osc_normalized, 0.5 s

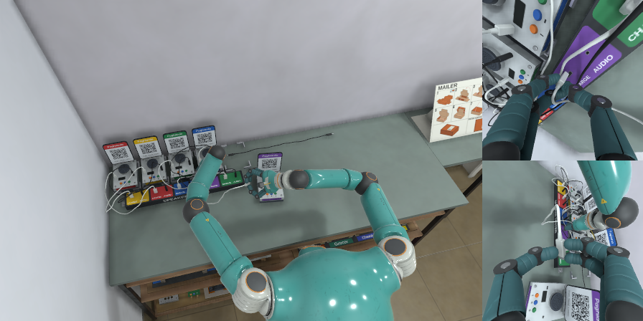R 497 147 246, 45 70 -55, 77 1 64, 7, tips 0 -14 130, 12 10 131, -12 10 131. L 676 319 77, 18 33 -93, -83 -45 -32, 0, tips 0 6 145, 12 -11 148, -12 1 144. Base. Camera -212 320 1388, 58 -12 -80, -22 -98 -1

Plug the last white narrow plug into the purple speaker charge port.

[0.000, 0.000, 0.000, 0.000, 0.000, 0.000, 1.00, 0.000, 0.000, 0.000, 0.000, 0.000, 0.000, 0.000, 0.000, 0.000, -0.040, -0.004, 0.014, 0.000, 0.000, 0.000, 1.00, 0.000, 0.000, 0.000, 0.000, 0.000, 0.000, 0.000, 0.000, 0.000, 0.000, 0.000, 0.000]
